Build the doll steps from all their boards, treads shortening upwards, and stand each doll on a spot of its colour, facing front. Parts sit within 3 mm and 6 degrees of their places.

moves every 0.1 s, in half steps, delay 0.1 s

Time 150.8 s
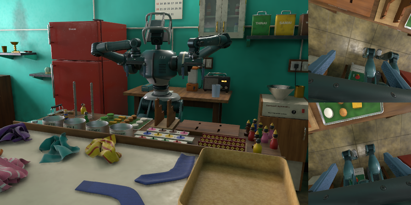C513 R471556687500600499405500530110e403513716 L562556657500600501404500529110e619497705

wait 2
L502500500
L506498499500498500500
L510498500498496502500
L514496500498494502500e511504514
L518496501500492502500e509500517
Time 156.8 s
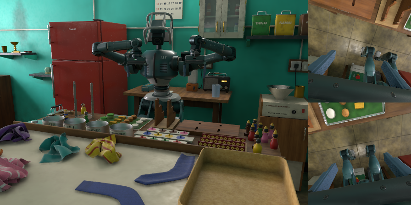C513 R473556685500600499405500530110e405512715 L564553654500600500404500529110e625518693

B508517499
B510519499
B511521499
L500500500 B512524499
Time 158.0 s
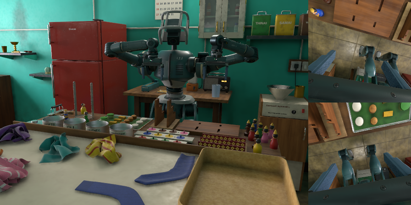C513 R500556658500600500405500531110e431512690 L591553627500600500405500530110e652518666

B519538498
B519539498
B519539499
B519538499
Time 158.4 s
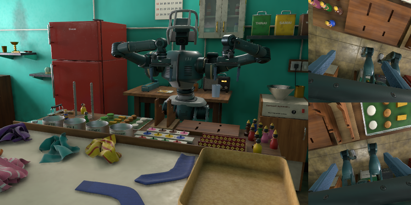C513 R514556645500600499405500531110e444512677 L604553614500600500405500531110e665518652

B519538499
B520539498
B520538498
B519538498
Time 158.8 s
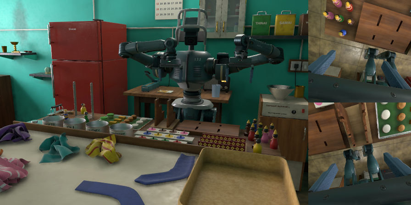C513 R527556632500600499405500532110e458512664 L617553600500600500405500531110e678518639

B518537499
B518536499
B518535499
B516533498
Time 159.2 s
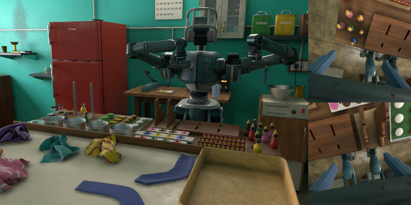C513 R540556619500600500405500532110e471512652 L630553587500600500405500531110e691518625

B515532498
B515530499
B515528499
B513526499
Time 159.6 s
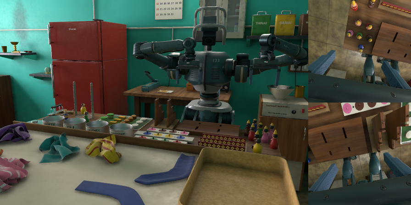C513 R550556608500600500405500532110e482512641 L640553576500600500405500532110e702518613

B512524499
B510521499
B509519499
B508516500
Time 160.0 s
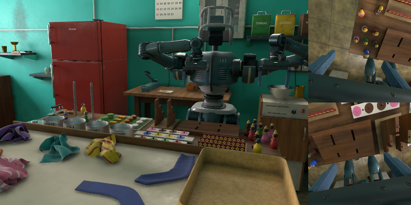C513 R558556600500600500406500533110e490512633 L648553567500600500405500532110e710518604

B507513500
B506511500
B504508499
B502505499
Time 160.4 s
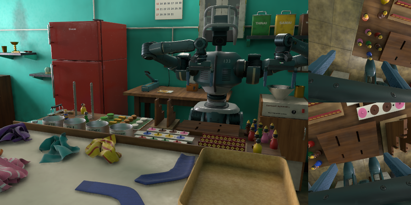C513 R562556596500600500406500533110e495512628 L652553563500600500405500532110e715518599

B501503500
hold
hold
hold
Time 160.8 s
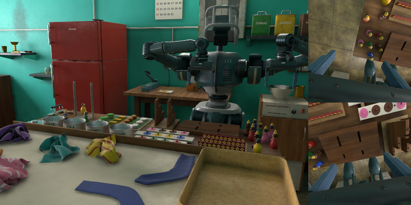C513 R563556595500600500406500533110e496512627 L653553562500600500405500532110e716518598

R486506509500500500460
R469514517500500500460
R445522530500498500460
R425530540500498500460
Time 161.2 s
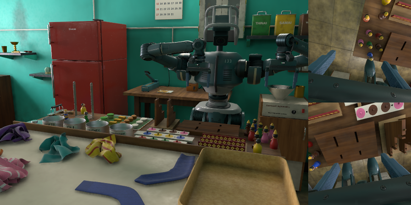C513 R558558598500600499405500533093e493514629 L653553562500600500405500532110e716518598

R414534547500498500460
R410536549500498500460e438534593
R414536547500498500460
R419532544
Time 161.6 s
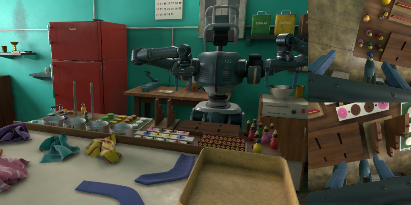C513 R539565608500600499405501531057e479521647 L653553562500600500405500532110e716518598

R438526534
R460516523502498502500
R480508510
hold
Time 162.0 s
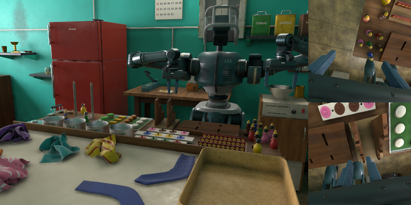C513 R527570615500600500405500530031e472528663 L653553562500600500405500532110e716518598

hold
hold
R498506488
R493512475
R487520458
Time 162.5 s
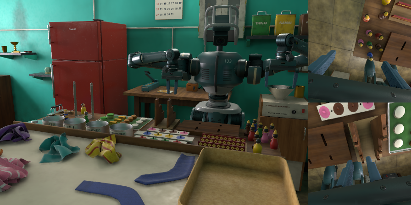C513 R527571614500600500405500530031e472528663 L653553562500600500405500532110e716518598

R485526448
R487536460e504508481
R493546477498502500500e502508491
R498548490498502500500
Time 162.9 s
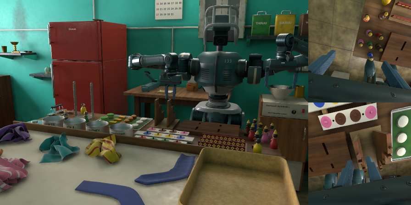C513 R524577604500600500405500530031e473530658 L653553562500600500405500532110e716518598

R499544496
R500534500
R500522500
R500510500
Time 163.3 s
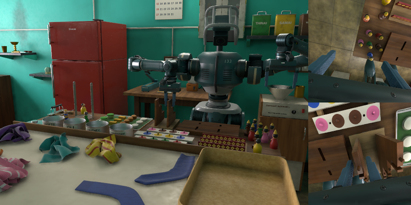C513 R524586603500600500405500531031e472533658 L653553562500600500405500532110e716518598

R500502500
hold
hold
R500500500500500500469
hold
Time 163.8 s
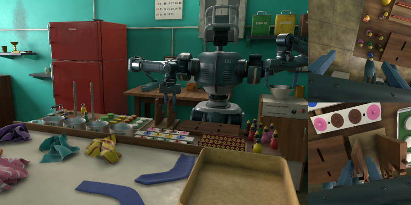C513 R524587603500600500405500531031e472534658 L653553562500600500405500532110e716518598

hold
hold
hold
hold
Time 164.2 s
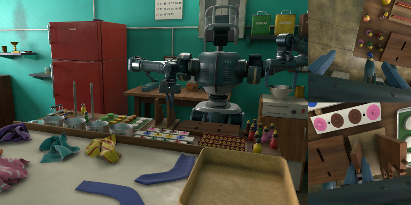C513 R524587603500600500405500531010e472534658 L653553562500600500405500532110e716518598

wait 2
R500484500
R502466500
R511456496
R527456490
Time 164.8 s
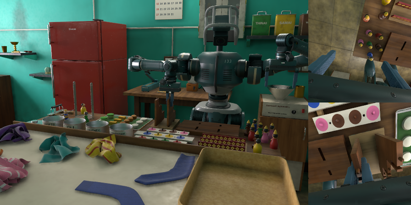C513 R524584603500600499405500531010e473533658 L653553562500600500405500532110e716518598

R549470480
R572486473
R591498467500502500500e543484413
R600504463e556484407
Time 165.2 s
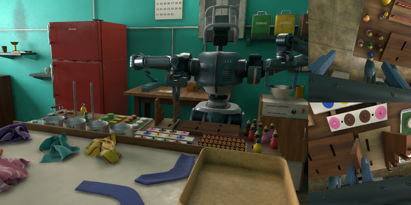C513 R534577599500600500405500531010e477529647 L653553562500600500405500532110e716518598

R602504462500502500500e563490409
R604504462e570492414
R604506462e577492420
R603506464498502500500
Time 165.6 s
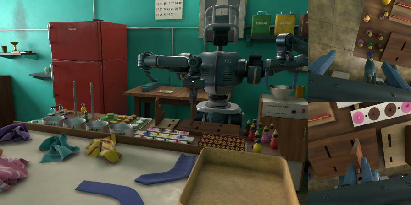C513 R557578591500600500405500532010e491526627 L653553562500600500405500532110e716518598

R599504465
R591504467
R570504473500502498500
R545502482
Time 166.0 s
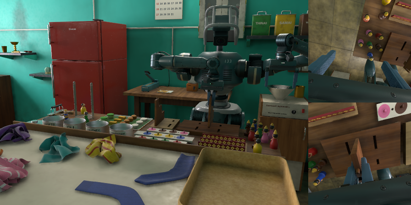C513 R578580583499600500406499533010e510526612 L653553562500600500405500532110e716518598

R521500492
hold
hold
hold
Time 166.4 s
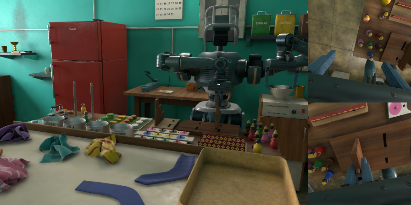C513 R585580581500600499406500534010e516526609 L653553562500600500405500532110e716518598

hold
R500500500
R504502497
R507502494
R507502492
R506504491
